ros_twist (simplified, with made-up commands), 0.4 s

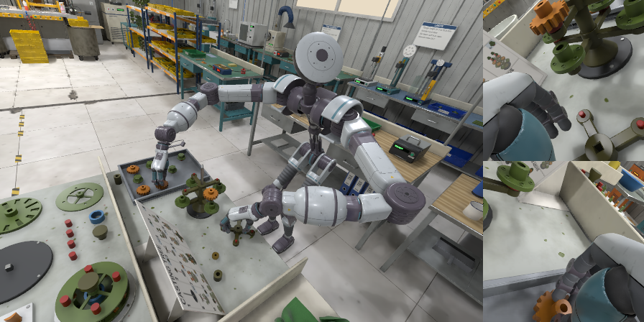R 867 -234 812, 3 3 -100, 71 70 4, 14, tips 22 41 153, 34 76 155, 9 75 154. L 699 242 824, 0 0 -100, -74 67 0, 51, tips 21 -22 153, 34 -93 155, 9 -94 154. Base. Camera 1133 719 1643, -53 -63 -57, -81 57 12

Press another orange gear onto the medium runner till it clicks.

right_twist: {linear: {x: -0.004, y: 0.070, z: 0.152}, angular: {x: 0.00, y: 0.00, z: 0.00}}
right_gripper: {position: 0.000}
right_thumb: {thumb_x: -0.001, thumb_y: 0.001, thumb_z: 0.002}
right_index: {index_x: 0.000, index_y: 0.000, index_z: 0.000}
right_middle: {middle_x: 0.000, middle_y: 0.000, middle_z: 0.000}
left_twist: {linear: {x: 0.000, y: 0.000, z: 0.000}, angular: {x: 0.00, y: 0.00, z: 0.00}}
left_gripper: {position: 0.051}
left_thumb: {thumb_x: 0.000, thumb_y: 0.000, thumb_z: 0.000}
left_index: {index_x: 0.000, index_y: 0.000, index_z: 0.000}
left_middle: {middle_x: 0.000, middle_y: 0.000, middle_z: 0.000}
cmd_vel: {linear: {x: 0.000, y: 0.000}, angular: {z: 0.000}}
